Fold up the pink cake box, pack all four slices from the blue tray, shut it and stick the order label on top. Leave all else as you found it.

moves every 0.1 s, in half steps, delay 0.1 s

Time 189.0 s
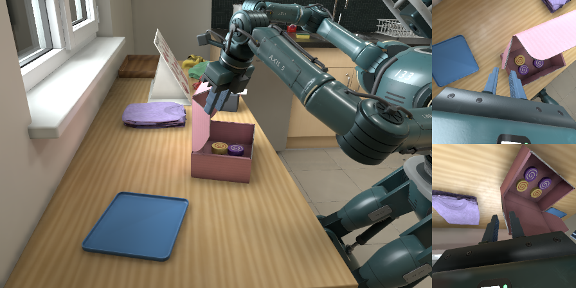C526 R512567516464591477553500415024e591525574 L502567441470591530570500571024e564549374

R485538489 L487540511e496508504
R489528493 L493526507e498504502
L498510504
L500504502
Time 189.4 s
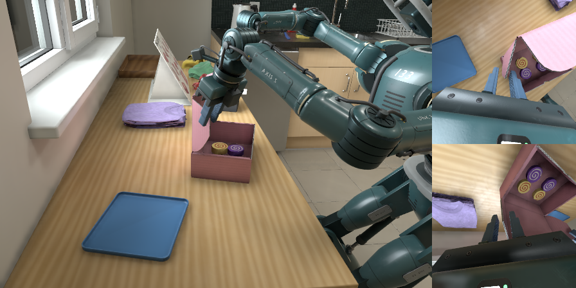C526 R509575514465591477554500416024e588528573 L499575443470591530570500571024e564552375

hold
hold
R500500500500500500476 L500500500500498500476
hold
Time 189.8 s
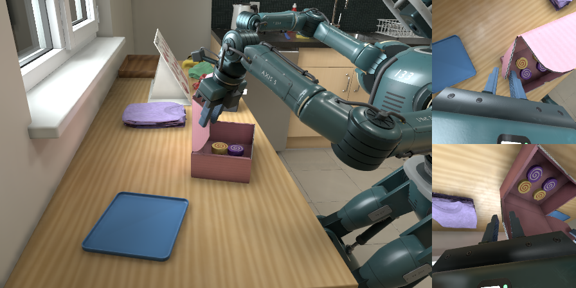C526 R509575514465591477554500416024e588528573 L499575443470591530570500571024e564552375

hold
hold
hold
hold
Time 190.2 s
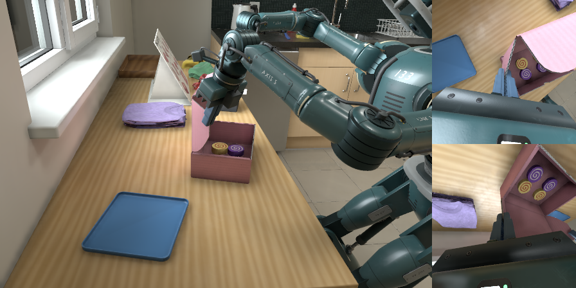C526 R509575514465591477554500416002e588528573 L499575443470591529570500572002e564552375

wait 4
R502500496500510500500 L502498502500492500500
R505500490500526500500 L507500507500476500500
R509500483500542500500 L509500513502460500500
R508500477500556500500 L512500519502450498500
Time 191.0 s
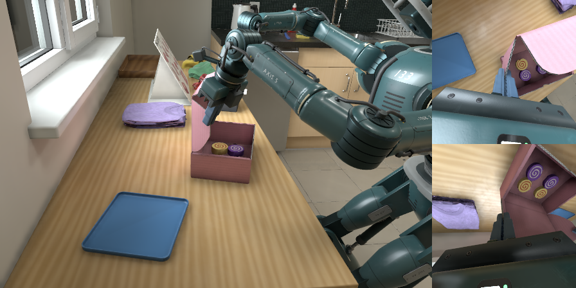C526 R510575513463591480546499411002e588526572 L499575444467591526563501577002e563552375

R506500473500562500500e490456453 L512500523502444498500
R502498472500564500500 L510500523502442498500
R502500474500560502500 L510502521502446500500
R502502478501550506500 L510504519502454504500
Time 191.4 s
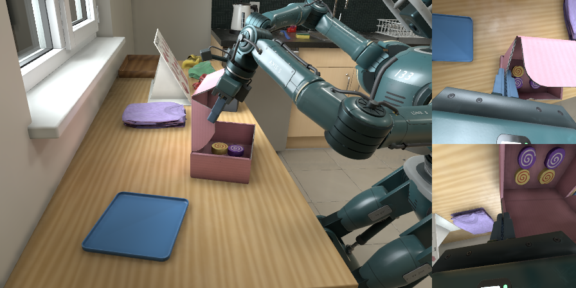C526 R511575508458591499503500400002e586518563 L502575449459590511527501596002e561549381

R511506483501534516500 L515508513503468512500
R521512490502516528500 L522516502506486524500
R530518493505504538500 L530522495507496534500e518518452
R532524495506502542500 L534526493507498540500e520520454
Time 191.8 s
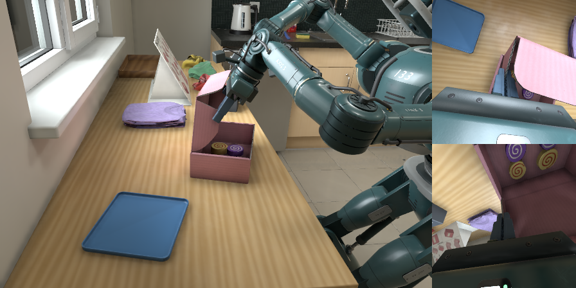C526 R513577504449585511477499403002e586513557 L505577451447585502504499600002e561550382

R532530495506502544500 L534532495506498542500
R530534495506502544500 L530536495506498542500
R524530496506500542500e482506475 L526534496505500540500
R518526496503500534500 L520528496505500532500
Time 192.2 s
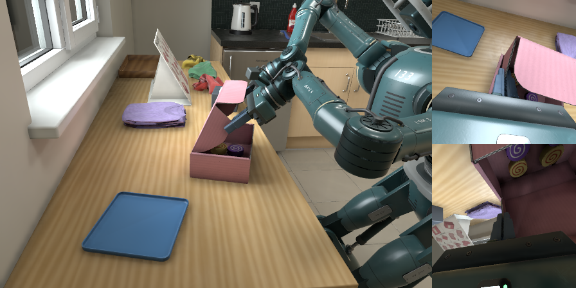C526 R521583503424564515477496403002e587511556 L512583450423563506504496600002e565556373

R512518497502500524500 L512518497504500522500
L506510499
hold
hold
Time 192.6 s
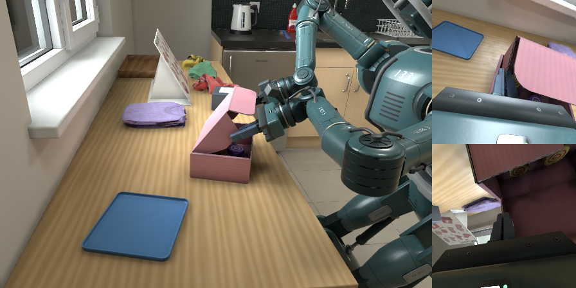C526 R523587503414549516479494402002e583514552 L515587450413548507505494600002e566562370

R500498500498502500512
hold
hold
hold
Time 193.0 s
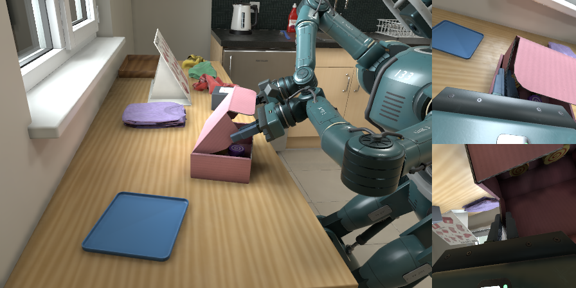C526 R523587503414549516478494403014e583514552 L515588450413549507505494600002e566562370

R514494499
R538482499
R551474510498492496500
R549478530495480488500e560494591
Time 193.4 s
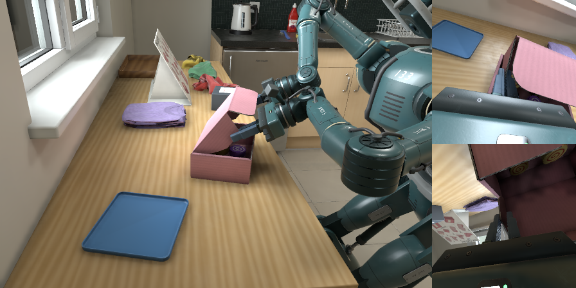C526 R527585503414549516478494403014e584512553 L515588450413549508506494600002e566562370

R536488547490472481500e580530638 L500504500500498504500
R525496556488466475500e599564652 L504510500501498512500
R504502546486468475500e589572621 L506516499502500518500
R478506526484478479500e548560568 L508520499504500520500
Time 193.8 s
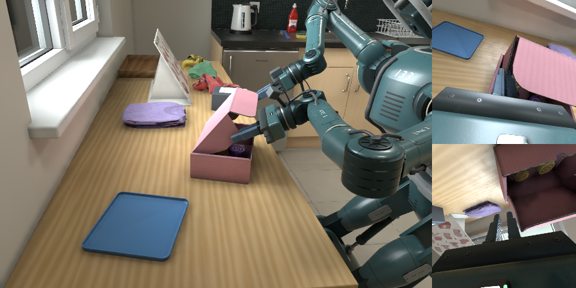C526 R536582513422562493499487401014e606522584 L515589450410543508506494600002e567564370

R453514516482482477500e515548533 L506522497504500522500
R435520518475482472500e502538520 L506522497504500522500
R427516520469480469500e485544509 L506520497504500520500
R425512519469478469500e468558503 L504520498504500518500
